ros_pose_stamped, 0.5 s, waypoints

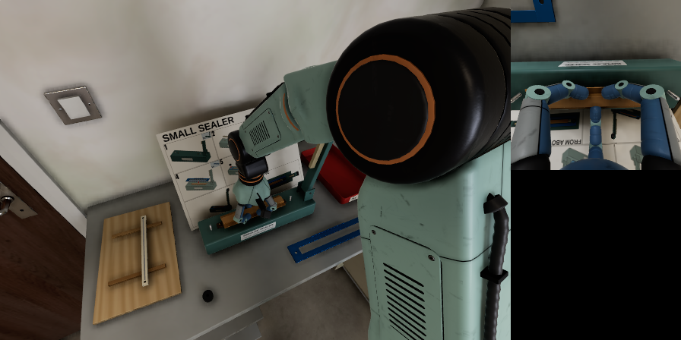R 418 82 77, 0 -1 -100, 42 91 -1, 24, tips 0 -20 132, 17 8 132, -19 10 133. Base. Camera 50 186 635, 67 -21 -71, -30 -96 0
pose: {position: {x: 0.4181, y: 0.0819, z: 0.0769}, orientation: {x: -0.215, y: -0.977, z: 0.003, w: 0.001}}
gripper: {position: 0.0243}
thumb: {thumb_x: 0.0000, thumb_y: -0.0203, thumb_z: 0.1317}
index: {index_x: 0.0169, index_y: 0.0080, index_z: 0.1316}
middle: {middle_x: -0.0188, middle_y: 0.0104, middle_z: 0.1326}
base: {forward: 0.0000, left: 0.0000, turn_left: 0.000}

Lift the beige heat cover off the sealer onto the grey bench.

pose: {position: {x: 0.4178, y: 0.0818, z: 0.0916}, orientation: {x: -0.215, y: -0.977, z: 0.003, w: 0.001}}
gripper: {position: 0.0098}
thumb: {thumb_x: 0.0000, thumb_y: -0.0196, thumb_z: 0.1307}
index: {index_x: 0.0139, index_y: 0.0080, index_z: 0.1300}
middle: {middle_x: -0.0131, middle_y: 0.0075, middle_z: 0.1299}
base: {forward: 0.0000, left: -0.0001, turn_left: 0.000}
